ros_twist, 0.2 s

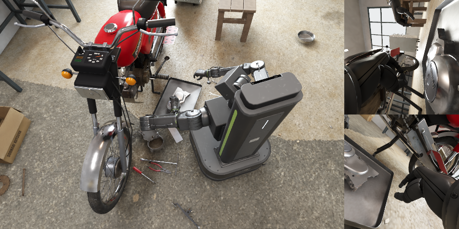R 583 10 132, 24 24 -94, 65 68 34, 7, tips 13 25 105, 13 53 105, 5 37 63, -8 34 56, -18 33 50. L 469 253 112, 80 28 -53, -57 61 -55, 0, tips 15 -33 90, 16 -46 91, 6 -37 57, -8 -34 51, -18 -34 46. Base. Camera -435 403 1551, 47 -7 -88, -28 -96 -7

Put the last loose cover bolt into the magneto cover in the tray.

right_twist: {linear: {x: 0.000, y: 0.000, z: 0.000}, angular: {x: 0.00, y: 0.00, z: 0.00}}
right_gripper: {position: 0.008}
right_thumb: {thumb_x: 0.000, thumb_y: 0.000, thumb_z: 0.000}
right_index: {index_x: 0.000, index_y: 0.000, index_z: 0.000}
right_middle: {middle_x: 0.000, middle_y: 0.000, middle_z: 0.000}
right_ring: {ring_x: 0.000, ring_y: 0.000, ring_z: 0.000}
right_little: {little_x: 0.000, little_y: 0.000, little_z: 0.000}
left_twist: {linear: {x: -0.008, y: -0.055, z: 0.016}, angular: {x: 0.27, y: -0.30, z: -0.56}}
left_gripper: {position: 0.000}
left_thumb: {thumb_x: 0.000, thumb_y: 0.000, thumb_z: 0.000}
left_index: {index_x: 0.000, index_y: 0.000, index_z: 0.000}
left_middle: {middle_x: 0.000, middle_y: 0.000, middle_z: 0.000}
left_ring: {ring_x: 0.000, ring_y: 0.000, ring_z: 0.000}
left_little: {little_x: 0.000, little_y: 0.000, little_z: 0.000}
cmd_vel: {linear: {x: 0.000, y: 0.000}, angular: {z: 0.00}}
